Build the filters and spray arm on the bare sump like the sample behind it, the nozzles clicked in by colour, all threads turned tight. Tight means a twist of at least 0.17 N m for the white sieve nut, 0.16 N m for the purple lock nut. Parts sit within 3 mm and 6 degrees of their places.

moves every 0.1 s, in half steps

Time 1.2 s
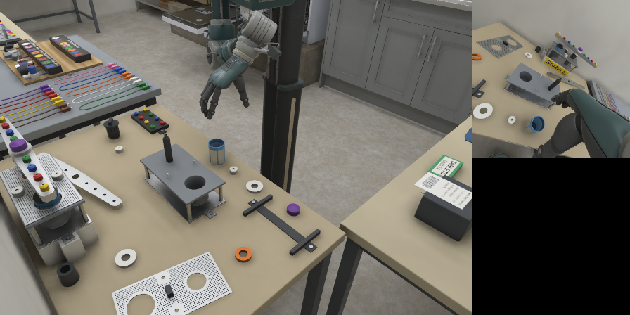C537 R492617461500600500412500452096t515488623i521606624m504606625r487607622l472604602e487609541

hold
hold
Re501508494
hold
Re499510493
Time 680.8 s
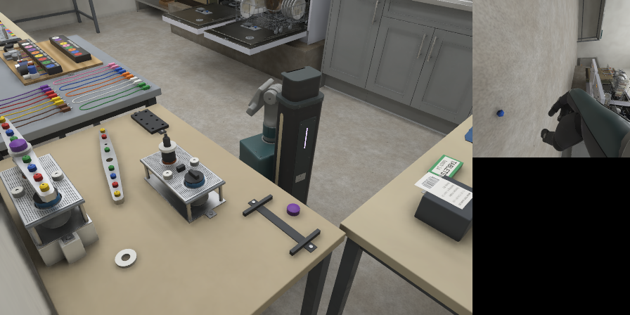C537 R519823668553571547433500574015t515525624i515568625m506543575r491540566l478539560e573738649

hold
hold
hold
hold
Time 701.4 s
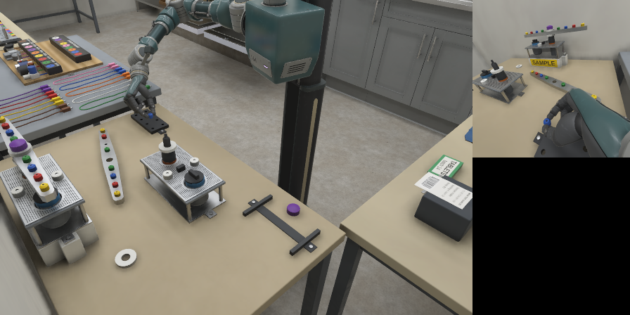C537 R424646505554571454435500424004t516533624i516559626m507545563r490543556l478542551e444589619

R504542499
R502530499
R502514499
hold
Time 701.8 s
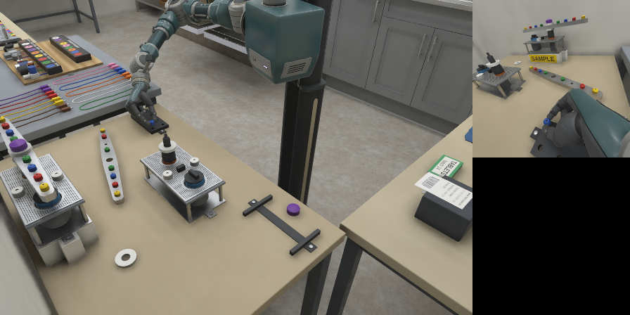C537 R424652505554571454435500424004t516533624i516559626m507545563r490543556l478542551e443592618

hold
R504500499
Re498496497
hold
hold
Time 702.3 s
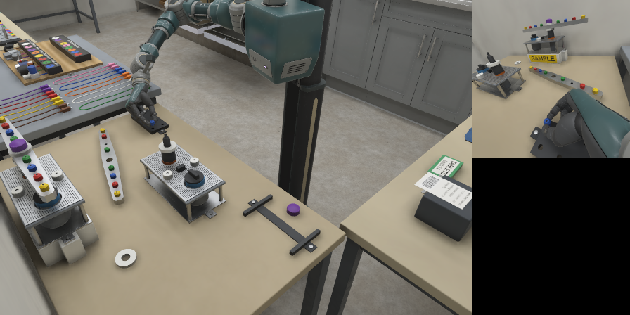C537 R424652505554571454435500424004t516533624i516559626m507545563r490543556l478542551e443591618

R502502499t500507498
R500506497i501493497m500500501l500500501
R500510497t500506498r500500501
R502508499i501494498l500499501
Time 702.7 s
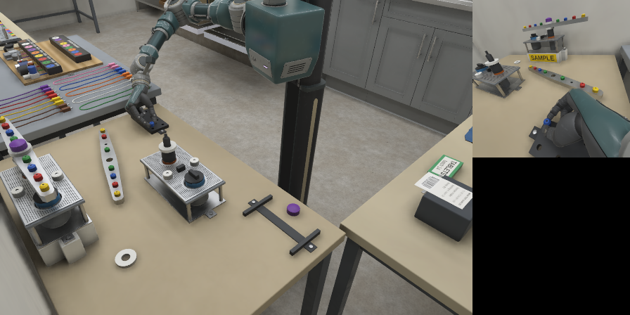C537 R424653505554571454435500424004t516533624i516559625m507545563r490543556l478542551e443592617

R503508500m500500501
R504506499m500499501r500500501l501499501
Rt500506499m500499502
hold
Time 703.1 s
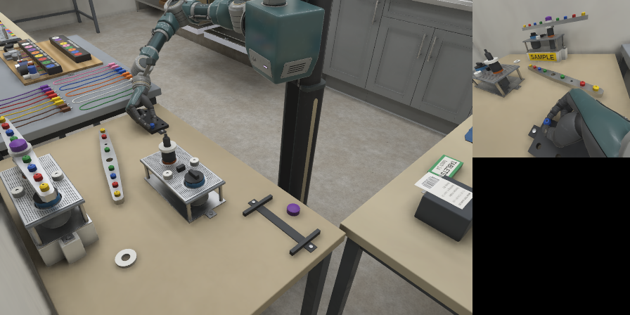C537 R424655505554571454435500424004t516533624i516559625m507544565r490543558l479541552e443592617

Rl500500501
Rr499499501
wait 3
R504498499
hold
hold
R503500498
hold
hold
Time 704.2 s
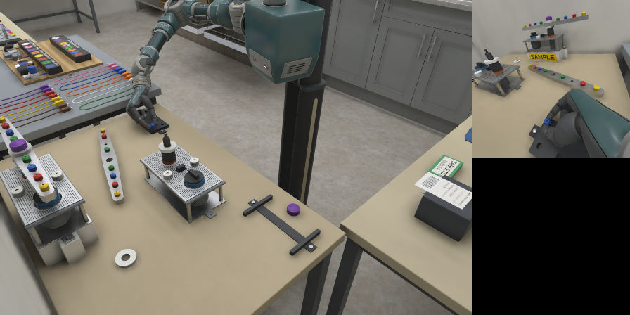C537 R424655505554571454435500424004t516533625i516559625m507544566r490542559l478541553e443592617

hold
R502500499
R502502499
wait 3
R502500499
hold
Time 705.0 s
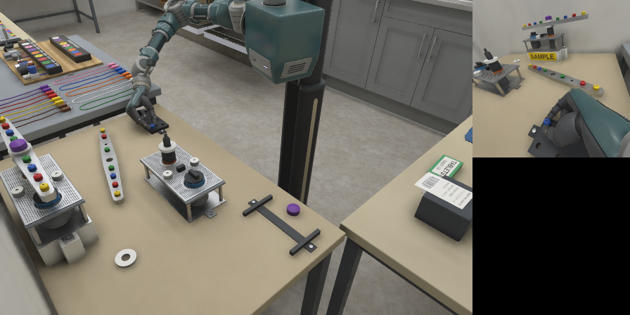C537 R424655505554571454435500424004t516533625i516559625m507544566r490542559l478541553e442593617

R502502499
R504502499
hold
hold
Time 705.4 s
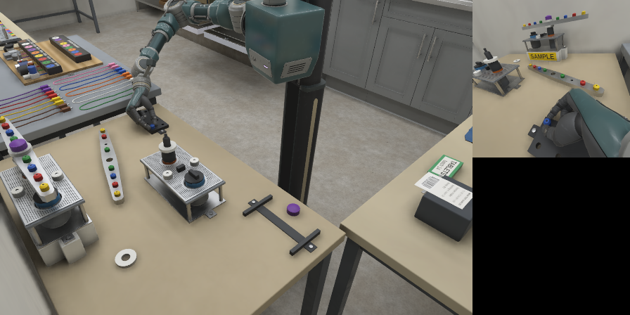C537 R424655505554571454435500424004t516533625i516559625m507544566r490542559l478541553e442593617

Rt500504499i501495499m500500501
Rt499504499r500500501l501500501
Rm500500502
hold
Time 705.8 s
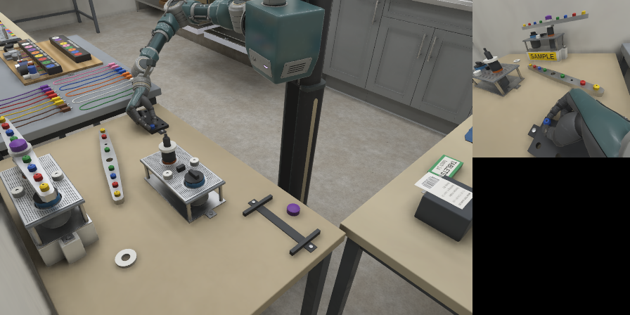C537 R424655505554571454435500424004t516533625i516560626m507544567r490542560l479541554e442593617

R502498499
hold
hold
Rt500502499i500498499
